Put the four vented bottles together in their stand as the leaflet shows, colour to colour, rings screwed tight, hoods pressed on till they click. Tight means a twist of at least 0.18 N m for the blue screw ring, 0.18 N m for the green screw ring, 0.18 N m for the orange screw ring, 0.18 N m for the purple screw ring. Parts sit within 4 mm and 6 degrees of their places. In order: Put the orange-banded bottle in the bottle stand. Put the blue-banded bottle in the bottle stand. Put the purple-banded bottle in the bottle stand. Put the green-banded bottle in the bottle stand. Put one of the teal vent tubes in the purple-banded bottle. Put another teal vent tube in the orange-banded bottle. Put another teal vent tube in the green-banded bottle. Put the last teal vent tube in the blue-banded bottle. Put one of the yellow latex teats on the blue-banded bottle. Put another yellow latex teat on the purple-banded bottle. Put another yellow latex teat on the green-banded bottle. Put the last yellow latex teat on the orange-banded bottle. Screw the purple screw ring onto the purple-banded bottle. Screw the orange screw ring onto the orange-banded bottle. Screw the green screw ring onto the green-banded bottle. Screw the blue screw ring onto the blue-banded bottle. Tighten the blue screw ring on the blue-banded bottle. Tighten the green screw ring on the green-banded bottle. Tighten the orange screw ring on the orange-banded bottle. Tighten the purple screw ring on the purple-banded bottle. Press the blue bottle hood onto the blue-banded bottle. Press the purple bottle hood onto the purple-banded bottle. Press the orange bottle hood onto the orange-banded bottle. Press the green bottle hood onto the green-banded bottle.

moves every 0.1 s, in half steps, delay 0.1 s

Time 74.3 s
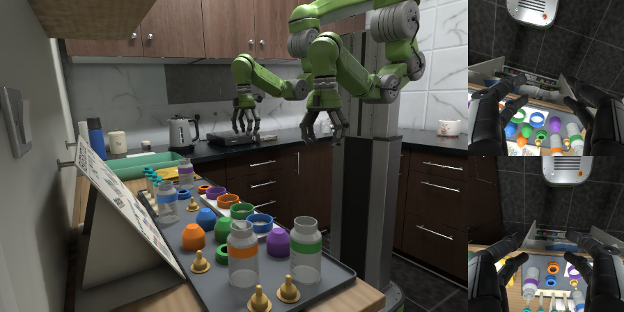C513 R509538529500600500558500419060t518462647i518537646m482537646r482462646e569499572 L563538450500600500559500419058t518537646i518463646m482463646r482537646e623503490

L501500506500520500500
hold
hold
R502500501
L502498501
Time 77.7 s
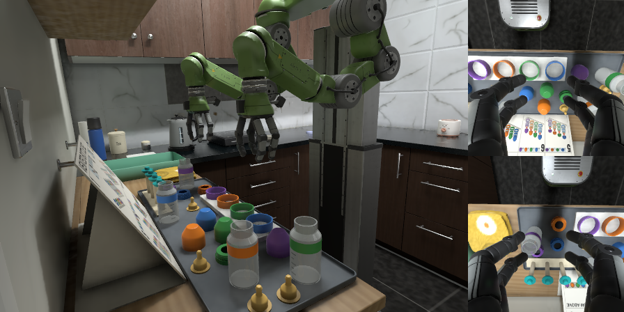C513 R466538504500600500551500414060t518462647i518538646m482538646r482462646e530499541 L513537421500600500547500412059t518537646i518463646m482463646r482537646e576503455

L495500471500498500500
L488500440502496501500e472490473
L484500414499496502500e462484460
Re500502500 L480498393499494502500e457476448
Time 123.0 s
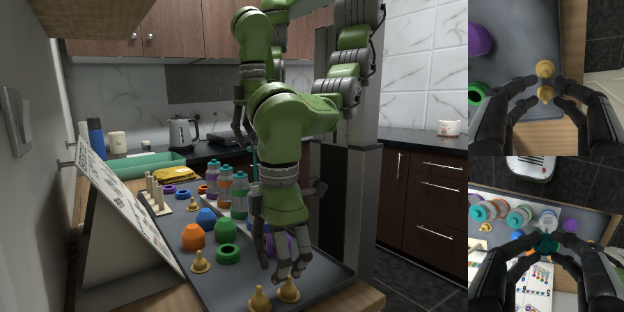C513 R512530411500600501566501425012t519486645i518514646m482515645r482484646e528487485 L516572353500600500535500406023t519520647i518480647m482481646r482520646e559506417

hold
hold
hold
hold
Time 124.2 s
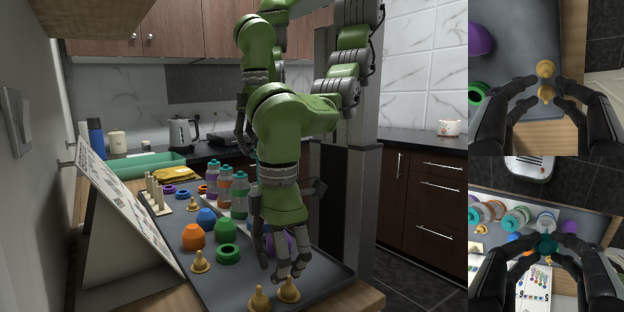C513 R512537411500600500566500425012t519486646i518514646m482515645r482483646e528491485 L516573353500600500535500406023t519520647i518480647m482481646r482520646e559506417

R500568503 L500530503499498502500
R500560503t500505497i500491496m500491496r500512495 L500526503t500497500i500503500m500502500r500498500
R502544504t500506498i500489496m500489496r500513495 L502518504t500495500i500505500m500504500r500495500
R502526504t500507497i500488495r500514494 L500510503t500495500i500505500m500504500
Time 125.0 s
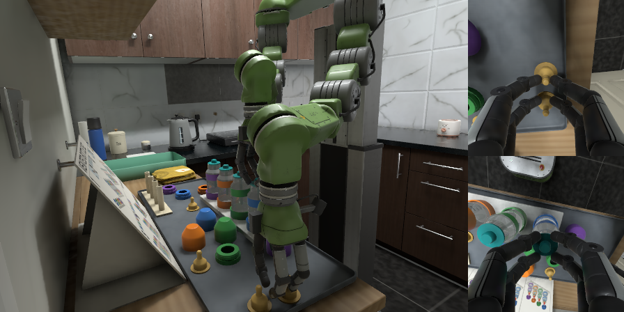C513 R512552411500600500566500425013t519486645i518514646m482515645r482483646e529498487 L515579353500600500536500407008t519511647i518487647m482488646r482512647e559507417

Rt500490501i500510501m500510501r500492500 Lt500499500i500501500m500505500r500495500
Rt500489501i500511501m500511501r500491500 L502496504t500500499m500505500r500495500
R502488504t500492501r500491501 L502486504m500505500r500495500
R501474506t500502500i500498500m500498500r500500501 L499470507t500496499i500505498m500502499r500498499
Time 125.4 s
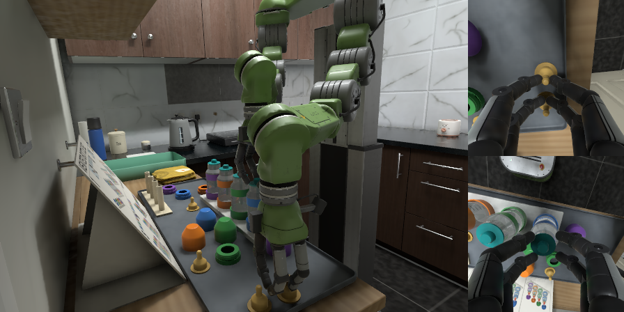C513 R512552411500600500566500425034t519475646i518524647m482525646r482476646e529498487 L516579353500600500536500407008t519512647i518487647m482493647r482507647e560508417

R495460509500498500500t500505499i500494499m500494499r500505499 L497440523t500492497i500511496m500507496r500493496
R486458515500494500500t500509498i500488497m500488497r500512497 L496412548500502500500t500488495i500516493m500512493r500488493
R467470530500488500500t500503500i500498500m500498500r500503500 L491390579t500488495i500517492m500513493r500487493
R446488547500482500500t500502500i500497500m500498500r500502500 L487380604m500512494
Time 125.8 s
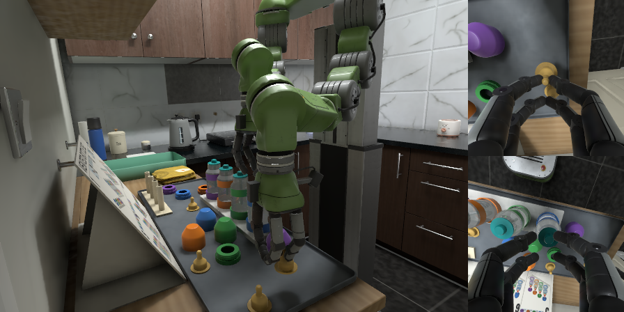C513 R507544415500600500571500429019t518481646i518517645m482517645r482482645e527496488 L514559365499600499535499406004t518509646i518489647m482494645r482505645e562507425

R422496564500476500500t500498501i500504502m500504502r500497502 L483390619501502498500i500516493
R408500575500472500500m500502501 L483408626
R400512579500470500500 L482438628504502498500
R400528579500468500500 L484464625504502498500
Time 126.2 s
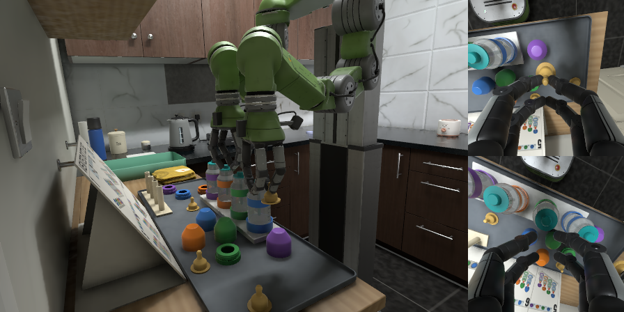C513 R488546430501600499584499445024t518480646i518520647m482519646r482480647e520499498 L510542390499600498534498406003t518509646i518489647m482494645r482505645e566503439

R400556579502468501500 L486484616504502498500
R404582577502468501500 L488494600
R412594571502470501500 L492500572
R422592561499476502500 L494502546503502500500
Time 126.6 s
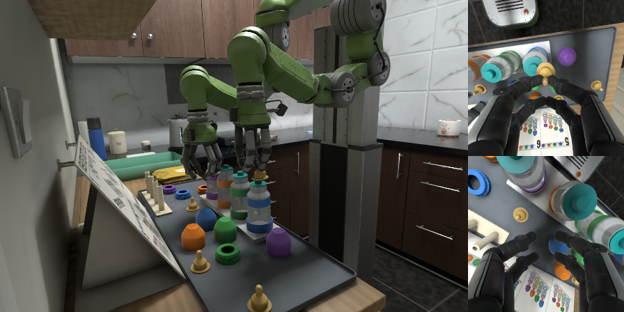C513 R470560444501600500593499463024t518480646i518520647m482519646r482480647e513505507 L508541407500600498534499406003t518508646i518489646m482494645r482505645e570501449

R444570545499482502500 L497500523
R467544530500490503500 L500498510
R485518513500496503500
R498506503499498502500 L503500502
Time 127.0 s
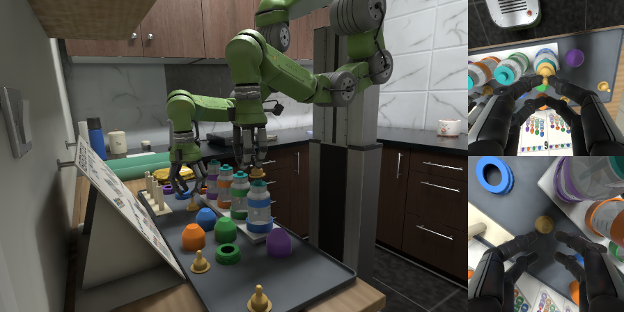C513 R461571450501600500596499472024t518480646i518520647m482519646r482480647e510508510 L507541410500600499533499405003t518508646i518489646m482494645r482505645e571501450

hold
hold
hold
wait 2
L500498503
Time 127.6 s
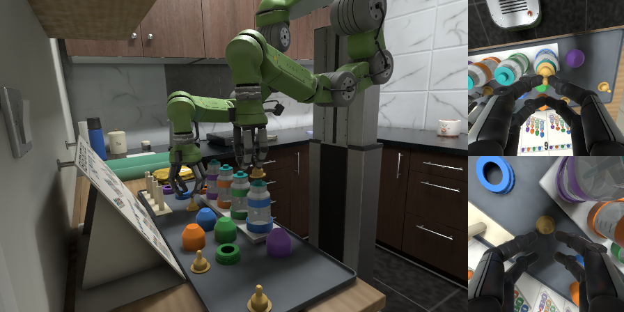C513 R461571450500600500596500472024t518480646i518520647m482519646r482480647e510509510 L507541410500600500533500406003t518508646i518490646m482494645r482505645e571501450

R502498504
L502498504
hold
R502498501
R502506501 L502502501
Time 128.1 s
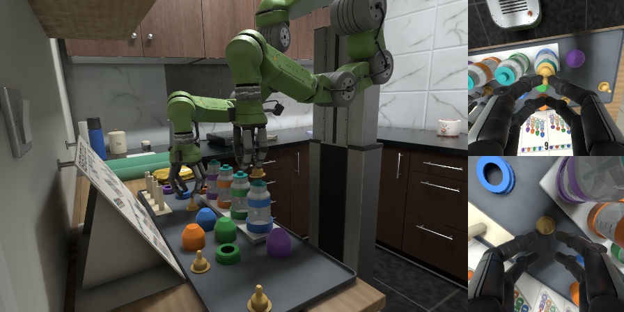C513 R461571450500600500596500472024t518480646i518520647m482519646r482480647e510509510 L508541410500600500533500406003t518508646i518490646m482494645r482505645e571501450

R502522501 L503508500
R502532501 L503514500
R502530501 L502516501
R500522503t500504500i500495500m500496500r500505500 L502514501500500500500
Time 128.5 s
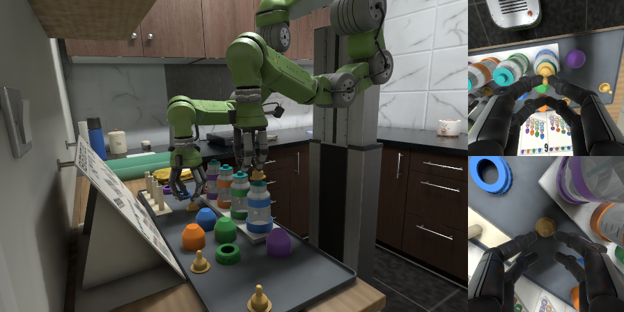C513 R461576450501600500596500472024t518480646i518520647m482519646r482480647e510510510 L508544410500600500533500406003t518508646i518490646m482494645r482505645e571503450

R502516504 L502512501
R502508501t500504500i500494500m500496500r500505500 L503512502t500495498i500508497m500506497r500494497
R502502501t500504500i500494500m500496500r500505500 L500506503t500499500i500501500m500501500r500499500
Rt500504500i500494500m500496500r500505500 Lt500501500i500499500m500499500r500501500
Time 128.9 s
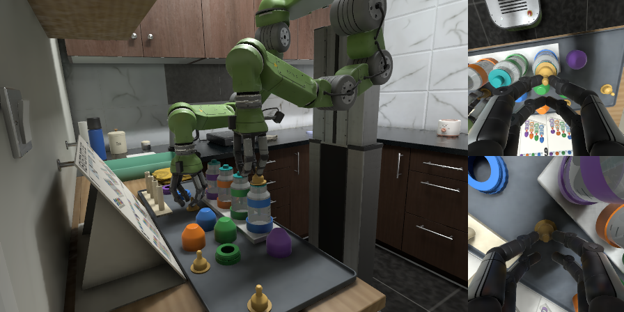C513 R461579450500600500596500472015t518484646i518515647m482516646r482485647e510510510 L508546410500600500533500406004t518509647i518489647m482494645r482506645e571504450

Rt500504500i500494500m500496500r500505500 Lm500498500r500501500
Rt500504500i500494500m500495500r500505500 L503494502t500502499i500499499r500502499
Rt500499500i500499499r500505500 L502480501t500502499i500498499m500498499r500503499
R500492503t500499500m500495500r500505500 L502464501t500504499i500496499m500495500r500505500
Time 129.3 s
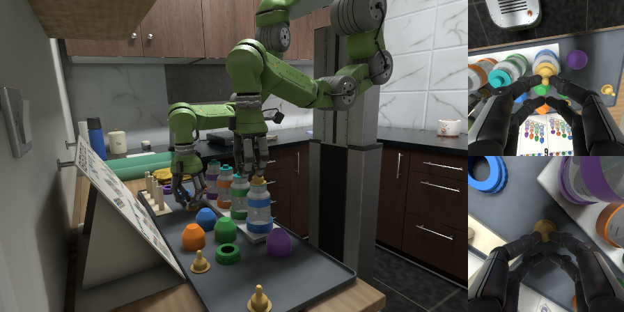C513 R461579450500600500596500472007t518488647i518510648m482511646r482491647e510510510 L508545410500600500533500406009t518512647i518487647m482492646r482508645e571503450

R500480503m500495500r500504500 L502452501t500508500i500492500m500490501r500510501
R502456501m500495500 L500456490500506500500i500494500m500490501r500510501
R502428501t500503499i500495498m500497498r500505498 L498474473500514500500m500493501
R505402504t500507497i500489496m500492495r500510495 L496492446500526500500
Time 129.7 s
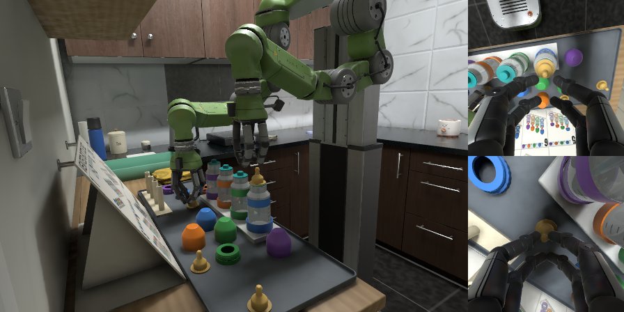C513 R461573450500600500596500472008t518486647i518511647m482507647r482493648e511509510 L507537408500600500530500405023t518519646i518480646m482483646r482517646e569498448

R509384507t500511495i500484493m500487492r500516491e498480499 L494502417500540500500e464492452
R524382518r500515492e496488495 L490518393500550500500m500499500e460494438
R541392535503498500500t500510496m500487494 L489542377497558500500e457510428
R559416548503496500500i500487494 L490570373497560500500e459532422
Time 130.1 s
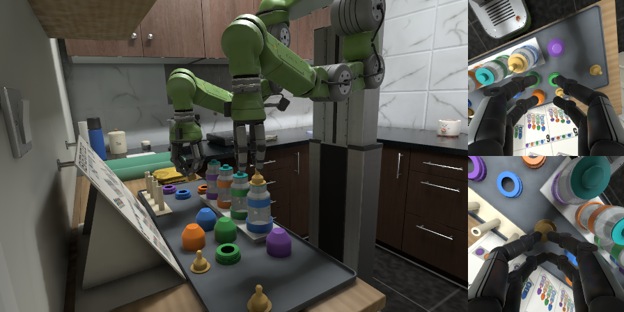C513 R466548454499600499596500472004t518488646i518508646m482507645r482496646e513506513 L505542386501600501495501400024t518520646i518480646m482481646r482520646e561498436

R570442557501494498500 L490596373498560503500e463538420
R564474555e550456557 L491610381498558503500e466532423
R545496540e538456542 L492606390495554504500e470508428
R526508522502498497500 L492584413492542504500
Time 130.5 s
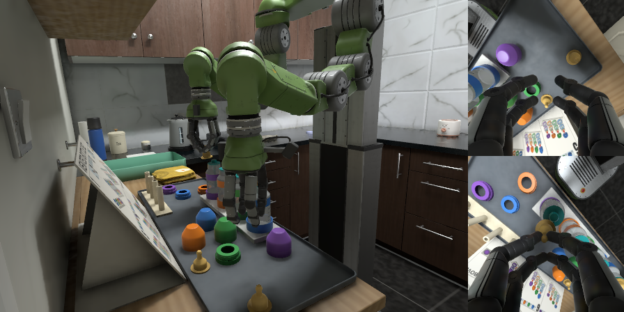C513 R478540464499600499597501475003t518489646i518508646m482507646r482496646e523500524 L503562361501600503455503411024t518520646i518480646m482480646r482520646e553501418

L496562444493530502500
L495530468495516504500
L499512489
L502500501496502502500
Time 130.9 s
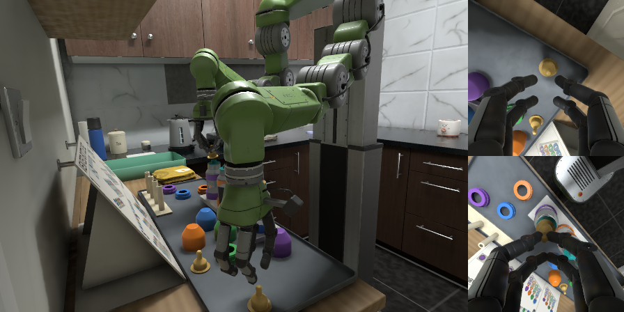C513 R479541465500600500597500476003t518489646i518508646m482507646r482496646e524500524 L503571352501600502443502418024t518520646i518480646m482480646r482520646e550499412

hold
R504498505
hold
L500502503
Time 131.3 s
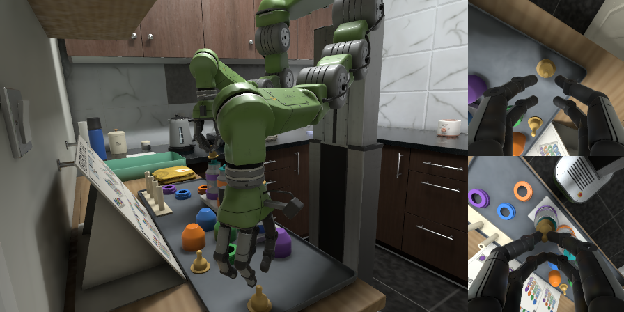C513 R479541465500600500597500476003t518489646i518508646m482507646r482496646e524500524 L503571352500600500443500418024t518520646i518480646m482480646r482520646e551499412

R502506501 L500514503
R503512502 L502528504
R503516502 L502530504
R502518504 L502526504t500498500i500502500m500502500r500499500
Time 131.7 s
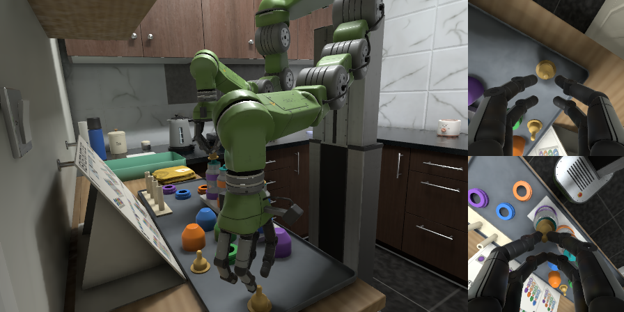C513 R479544465500600500597500476003t518489646i518508646m482507646r482496646e524501525 L503576352500600500443500418024t518520646i518480646m482480646r482520646e550500412

R502514504499500502500 L502518504t500496500i500504500m500504500r500496500
R502512504t500506498i500490496m500490496r500510495 L500510503t500496500m500504500
R502510504t500502499i500496499m500497499r500504499 Lt500496500i500504500m500504500
R500504503t500500499i500501500m500501500r500499500 Lt500496500i500504500m500505500r500496500
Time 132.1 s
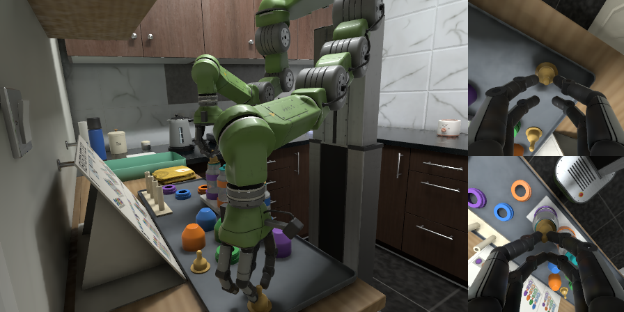C513 R479546465500600500597500476004t518488646i518508646m482507646r482496646e525503525 L503579352500600500443500418017t518516646i518483646m482484646r482516646e550500411

Rt500499500i500501500m500501500r500499500 L502498504t500496500i500504500
R500498503t500498500i500502500m500502500r500498500 Lt500496500i500504500m500505500r500496500
R500486503t500498500r500498499 Lt500496500i500504500m500505500r500496500
R500470503t500498500i500502500 L502494504t500496500i500504500m500505500
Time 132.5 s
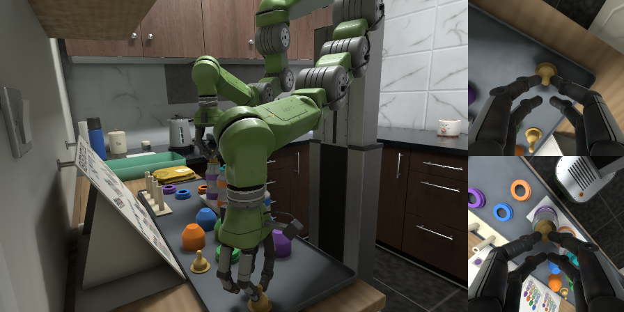C513 R479546465500600500597500476008t518486646i518511646m482509646r482493647e524502525 L503579352500600500443500418008t518512646i518487646m482489646r482513646e550500411

R501456506t500493500i500508500m500509500r500489500 L501484511t500501500i500499500m500505500r500496501
R500452510500494500500t500487501i500514500m500515500r500482501 L500466523500498500500m500505500r500496501
R491466534500468500500t500482501i500518501m500520501r500478501 L497434549500496500500r500496500
R480486558500440500500t500482500i500519500m500520500r500479500 L495406578500494500500t500499499i500502499m500501499r500499499
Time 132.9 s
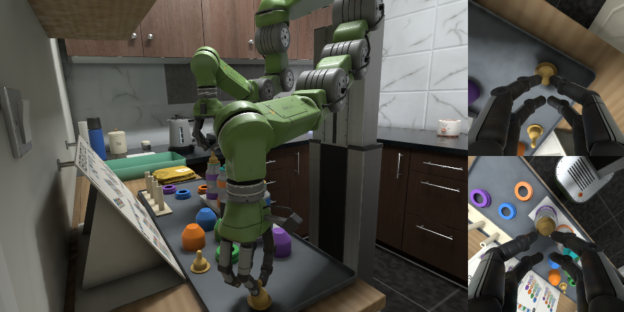C513 R479537466500600500598500480027t518476646i518520646m482519646r482481646e525497526 L503575355500600500443500418010t518512647i518486647m482494647r482509647e552503416

R461502576500416500500t500489500m500514500r500486500e501496531 L495384608500494500500t500494498i500508498m500506497r500493497e509508535
R440516583500400500500t500496500 L494374628501492498500t500498500i500502500m500502500r500497500
R422544574500392500500e476512514 L492384633501492498500t500497501i500503501r500496500e508490539
R410572557502392501500 L491406635503492500500t500497501i500503501
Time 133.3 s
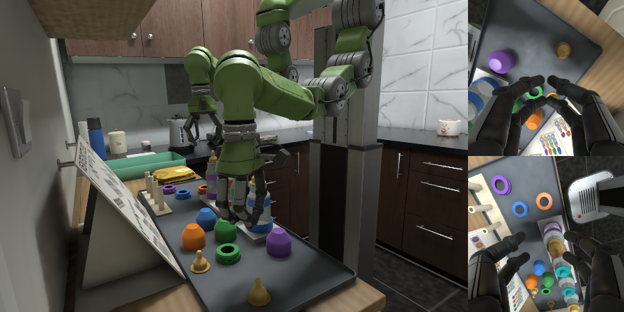C513 R469539481500600499591500542056t518463647i518535646m482535646r482465647e523497532 L501551377499600499448498415002t518509646i518490646m482494647r482508647e557505432

R401600542500392503500i500501500 L489438631503492500500t500496500
R399618535500392503500 L491466632504490498500t500496500i500505500
R399620535498392503500 L492486633505490496500t500496498i500506497m500508496r500491496
R403604536498394503500 L495494633504492498500t500492496i500512494m500514493r500485493
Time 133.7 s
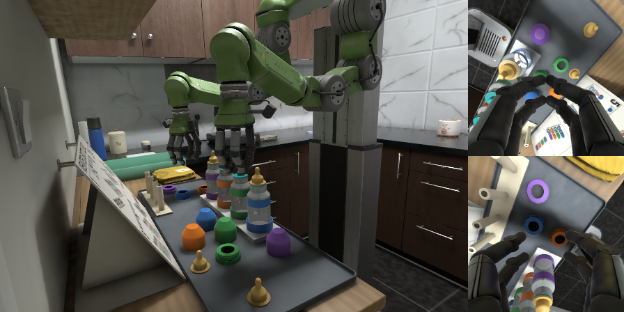C513 R448561490502600501535499594057t518463647i518536646m482536646r482464647e511502530 L499539404499600498453498412000t518506647i518492647m482494648r482507648e562502446

R426574533496414505500 L495498623504492498500t500496498i500506497m500507497r500492497
R449546526498440506500 L495502610504492498500i500505498
R476520514499468504500e487506500 L498510580t500497499i500504498m500506497r500493497e516478525
R492504504 L500516548503496500500r500493497
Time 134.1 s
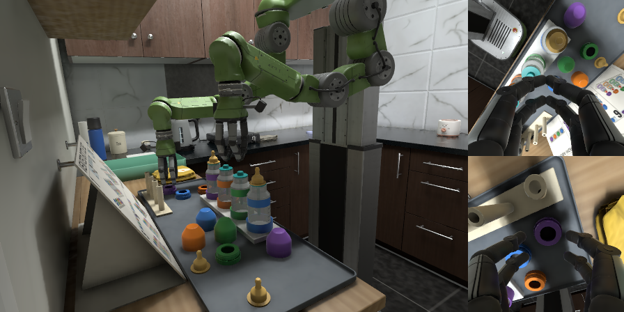C513 R434576496502600500481500598057t518463647i518536646m482536646r482464647e502502529 L497539429500600499458499409000t518505646i518493646m482494647r482506647e568500454

R501498498 L501512521t500497498m500506497
L501506508
L502500501m500506497r500494497
Lt500498499
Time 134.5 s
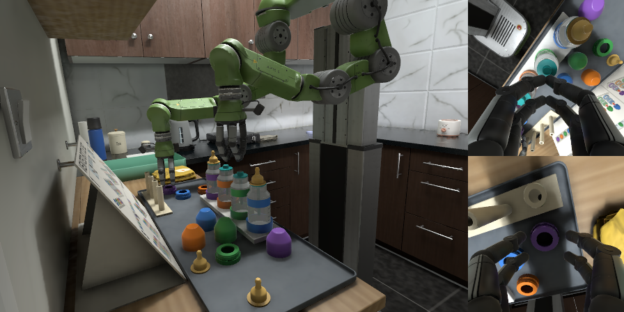C513 R434576496501600500479500598057t518463647i518536646m482536646r482464647e503503529 L497541433500600500460500409000t518506646i518493646m482494647r482506647e568499455

hold
Lm500505497
R503498500 L504498501
hold
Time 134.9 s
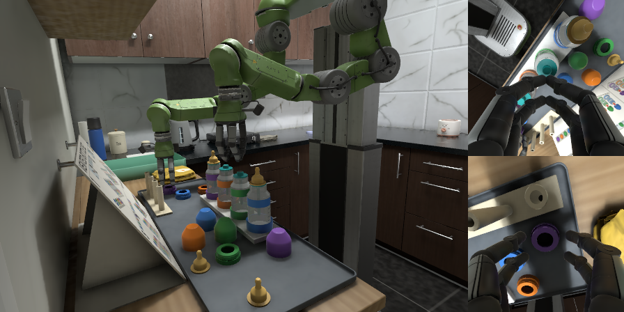C513 R433576496500600500479500598057t518463647i518536646m482536646r482464647e503503529 L497541433500600500460500409000t518506646i518493646m482494647r482506647e569499455

Lm500505498r500495498
R503500500 L503500500
hold
hold
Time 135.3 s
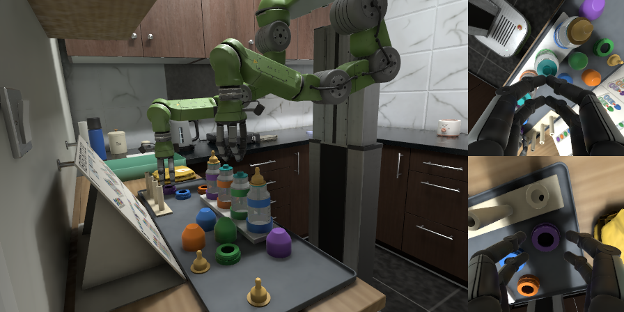C513 R434576496500600500479500598057t518463647i518536646m482536646r482464647e503503529 L497541433500600500460500409000t518506646i518493646m482493646r482506647e569499455

L504498485
L505498464r500496498
L507498429i500504499m500505498
L508500399500498500500t500498499i500503499m500504498
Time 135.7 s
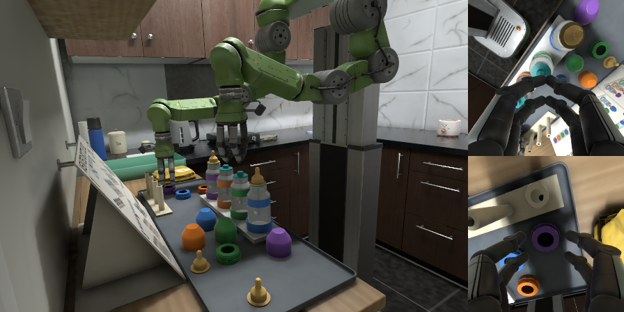C513 R434576496500600500479500598057t518463647i518536646m482536646r482464647e503503529 L498541425500600500460500409000t518506646i518493646m482493646r482506647e567499453

R501498498 L509498375t500502500i500499500m500499499r500501499
Re498492499 L510500363497498500500t500510500i500491500m500490500r500510500
L511508359497496500500t500514500i500486500m500484500r500516500
L513524360t500512500
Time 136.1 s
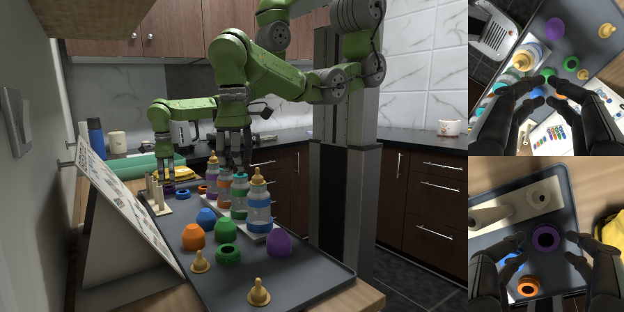C513 R433576496500600500479500598057t518463647i518536646m482536646r482464647e503502529 L499542398500600501461501408012t518515646i518486646m482486646r482514646e561499441

L511554359499496502500m500492500
L511584362r500503500
L511604369496498502500i500499500
L510608383m500501500r500499500
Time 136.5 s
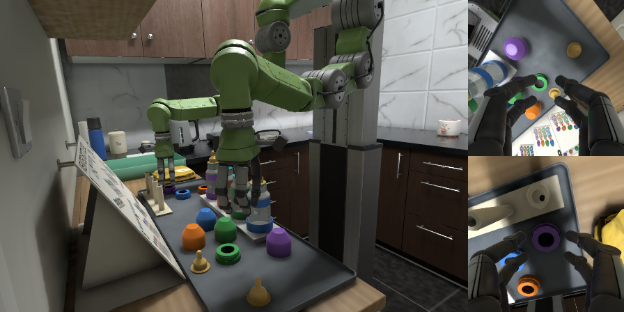C513 R434576496500600500479500598057t518463647i518536646m482536646r482464647e503502529 L502558369501600503463503407026t518521646i518479647m482478646r482522646e554501424

L508582415493498502500t500499500i500501500
L506550447
L503522477
Lm500501500r500499500
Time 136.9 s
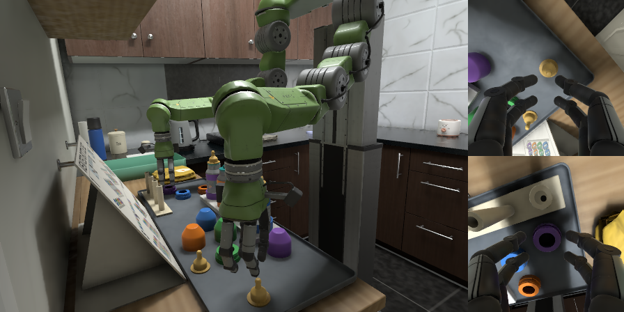C513 R434576496500600500479500598057t518463647i518536646m482536646r482464647e503502529 L503571355501600501464501407024t518520646i518480646m482479646r482521646e552500415

hold
hold
hold
L502500501
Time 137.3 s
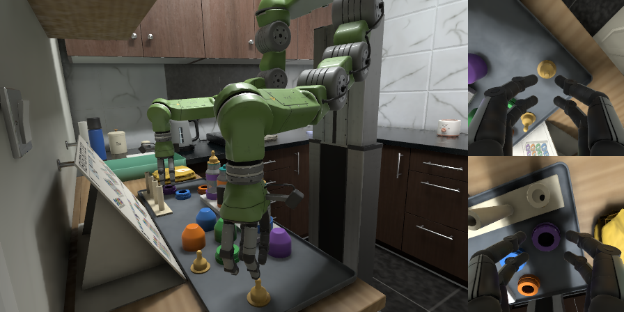C513 R434576496500600500479500598057t518463647i518536646m482536646r482464647e503502529 L503571356500600500464500407024t518520646i518480646m482480646r482520646e552500415

L502500501
L500500503
hold
L500498503
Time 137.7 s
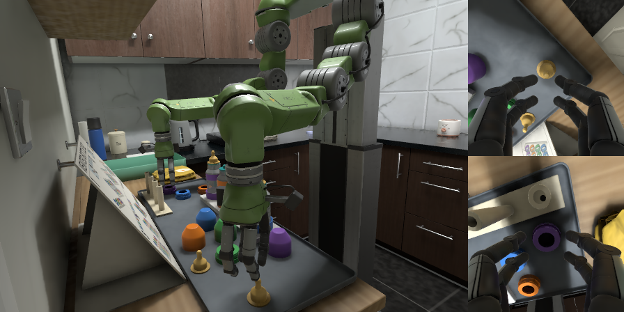C513 R434576496500600500479500598057t518463647i518536646m482536646r482464647e503502529 L503572356500600500464500407024t518520646i518480646m482480646r482520646e552500415

hold
L502498501
L502506501e496504495
L500520500e493504492
L499530502e492502491
